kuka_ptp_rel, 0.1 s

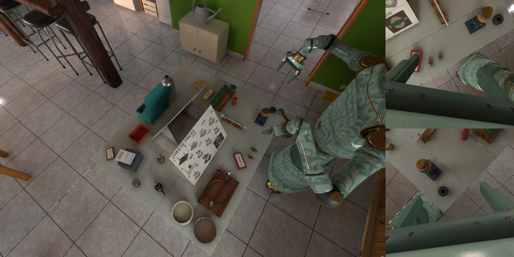R joints 72 59 -53 126 114 -105 54, 442 -212 300, 31 28 -91, 65 -76 -1, 110. L joints 69 60 -49 122 121 -105 35, 439 218 306, 24 -35 -91, -82 -57 0, 110. Torso joints 369. Base. Camera 651 796 1156, 21 -45 -87, -93 -35 -4

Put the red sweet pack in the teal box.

L: PTP_REL {A1 -0.90, A2 0.17, A3 0.24, A4 -0.61, A5 -0.65, A6 0.51, A7 -1.27}
L: GRIP(80.0)
SET_base({forward -0.1, left -0.2, turn_left 0.04})
